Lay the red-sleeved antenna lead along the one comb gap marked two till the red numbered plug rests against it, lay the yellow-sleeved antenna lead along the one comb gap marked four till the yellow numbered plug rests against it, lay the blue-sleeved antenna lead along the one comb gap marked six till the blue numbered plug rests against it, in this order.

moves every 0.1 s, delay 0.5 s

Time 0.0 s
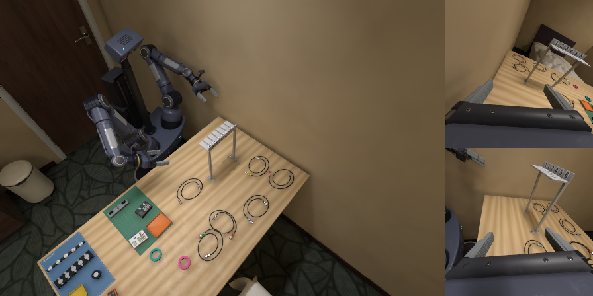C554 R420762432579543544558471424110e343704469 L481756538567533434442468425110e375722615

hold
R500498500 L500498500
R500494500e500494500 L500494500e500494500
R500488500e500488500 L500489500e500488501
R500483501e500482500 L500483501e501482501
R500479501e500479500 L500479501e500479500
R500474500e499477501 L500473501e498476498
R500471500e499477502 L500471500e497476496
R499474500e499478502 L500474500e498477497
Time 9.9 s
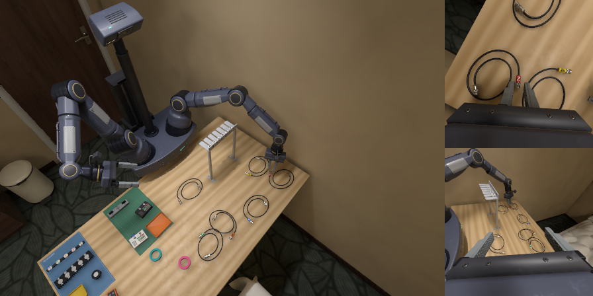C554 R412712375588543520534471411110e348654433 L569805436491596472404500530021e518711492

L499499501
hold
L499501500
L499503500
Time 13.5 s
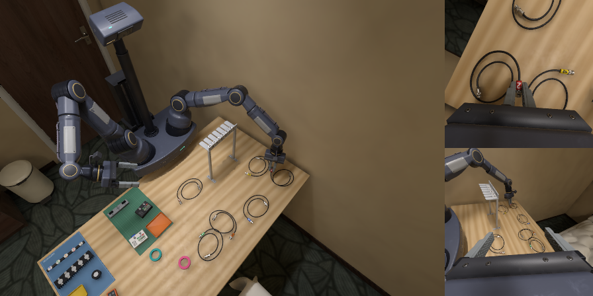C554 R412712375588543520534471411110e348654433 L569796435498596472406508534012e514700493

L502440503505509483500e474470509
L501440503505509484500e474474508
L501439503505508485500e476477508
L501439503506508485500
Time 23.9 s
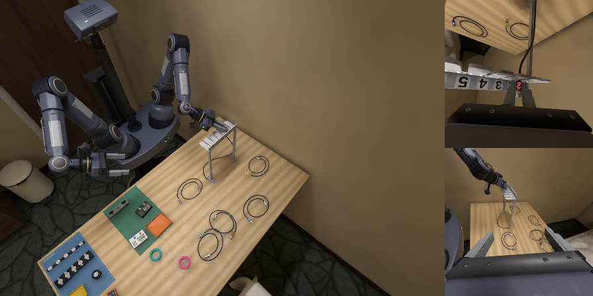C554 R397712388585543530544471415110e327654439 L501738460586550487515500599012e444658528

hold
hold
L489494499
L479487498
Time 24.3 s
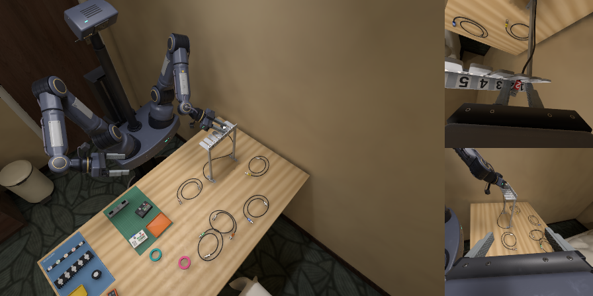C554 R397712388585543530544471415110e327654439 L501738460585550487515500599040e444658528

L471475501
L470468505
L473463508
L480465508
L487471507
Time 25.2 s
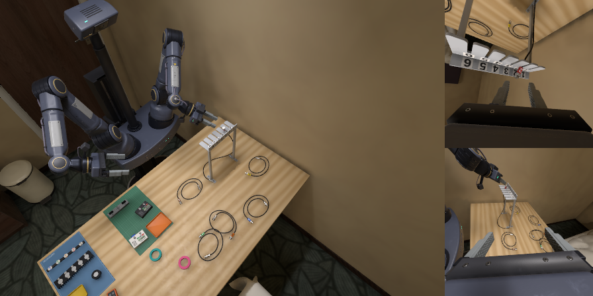C554 R397712388585543530544471415110e327654439 L487723461586550487515500599040e434655538

hold
L500499501
hold
R500497501 L500497501
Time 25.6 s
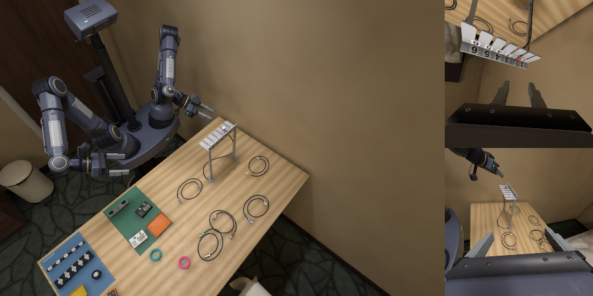C554 R397712388585543530544471415110e327654439 L484716463585550487515500599040e431655542

R500491501e500491500 L500491501e499491499
R499483501e500483500 L500484501e500482499
R499481501e500479499 L499481501e501479498
R499486501e500484499 L499486501e501484499
R500492501 L499491501
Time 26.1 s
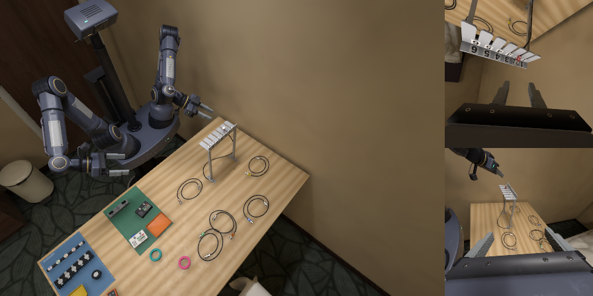C554 R397712388585543530544471415110e327654439 L484715463585550487515500599040e431655542

hold
L500499501
hold
hold
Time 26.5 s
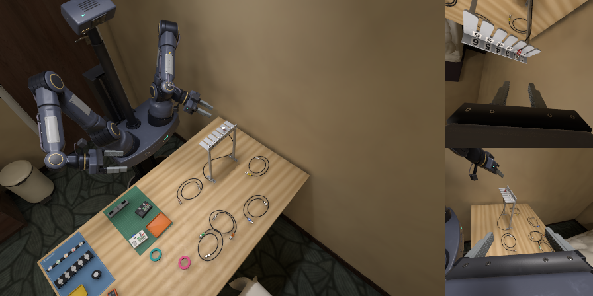C554 R397705388585543530544471415110e327647439 L484709463586550487515500599040e431648542

hold
B500501494
B500503484
B500506472
B500509462
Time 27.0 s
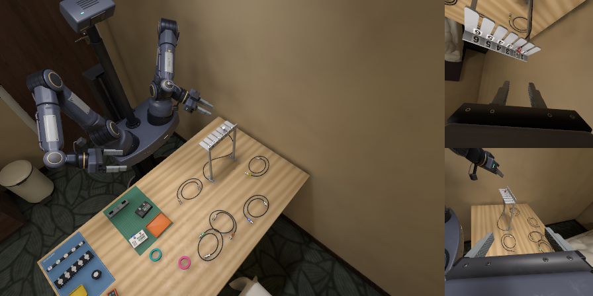C554 R397704388585543530544471415110e327647439 L484708463585550487515500599040e431648542

B500511451
B500512442
B500514432
B501515427
L500500501 B501516422
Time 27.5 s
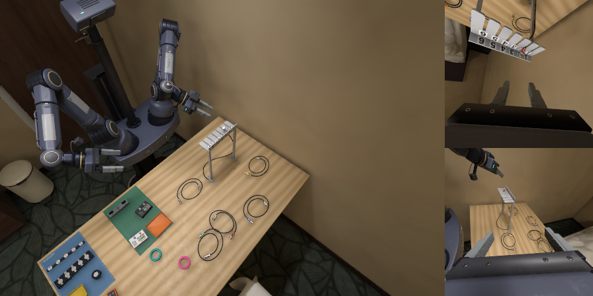C554 R392704388587543525539471413110e324647444 L483708457585550482520500598040e435648539

B501517418
B500517419
B501517420
B501517421
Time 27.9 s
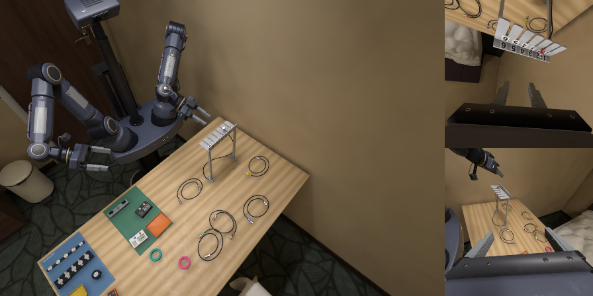C554 R376704389590543510524471407110e319647457 L478708442580550468537500593040e446648530

B501516424
B500515430
B500513438
B500511446
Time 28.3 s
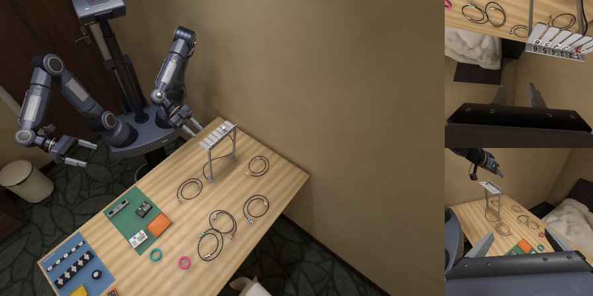C554 R356704395590543488502471404110e316647474 L468708423571550450557500582040e457648516

B500509457
B500507467
B500505478
B500502490
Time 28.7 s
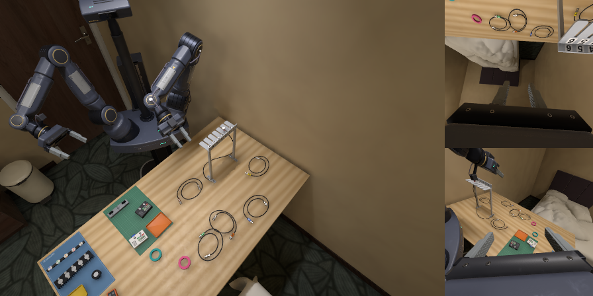C554 R340704405585543470481471406110e317647490 L454708408559550437573500568040e463648502

hold
hold
hold
hold
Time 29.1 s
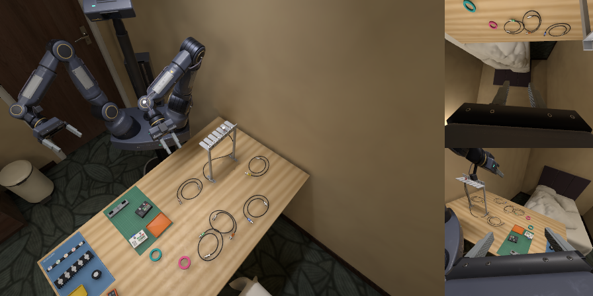C554 R332704411581543460470471409110e319647497 L446708401551550430581500559040e465648494

L512502504502499503487
L525505507504497507500
L540508510506495510500
L547511512507494512500
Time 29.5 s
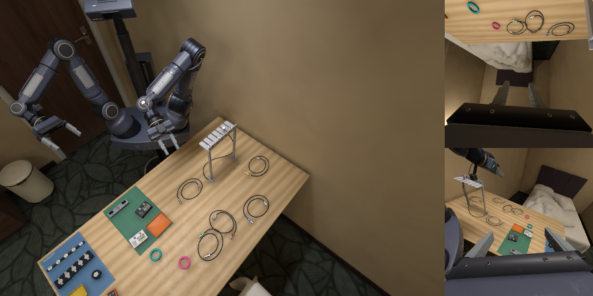C554 R331704412581543459470471409110e319647498 L445708401550550430582500558040e465648494

L551512514508493513500
L553513515509493514500
L554515515509493513500
L553516515509493513500
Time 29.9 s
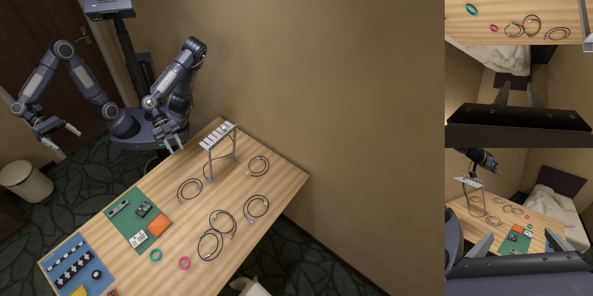C554 R331704412581543459470471409110e319647498 L454710403548558434579503561027e467648502

L551517515509493512500
L551518515509493512500
L550521515509494511500
L549523515508495511500
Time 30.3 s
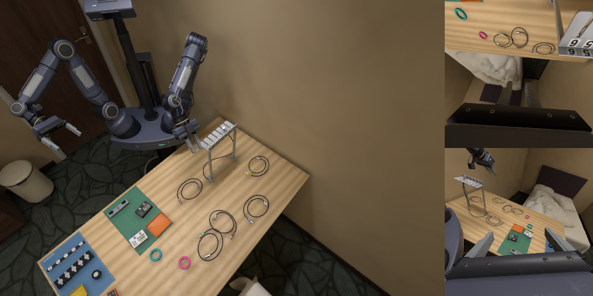C554 R331704412581543459470471409110e319647498 L476716408542574447571510569027e467649513

L548526516508495511500
L546528516509495510500
L543531516509496509500
L540535517508497509500
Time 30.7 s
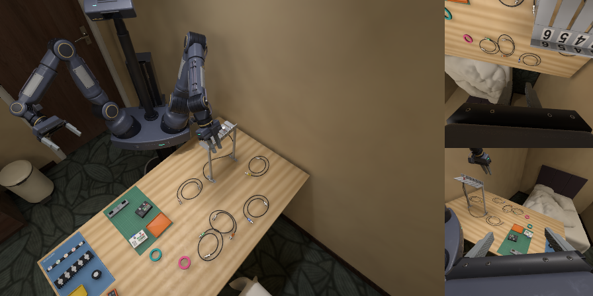C554 R331704412581543459470471409110e319647498 L497724414532586461562512577027e466649511

L534539517508497509500
L529544517508497509500
L522549516508498508500
L516551516508498508500
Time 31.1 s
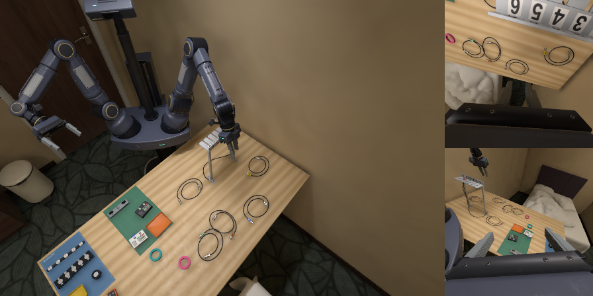C554 R331704412581543459470471409110e319647498 L517736421520594474555511583027e469649498

L512553515508498508500
L511553515508499508500
L510553514507500507500
L509552513507500507500
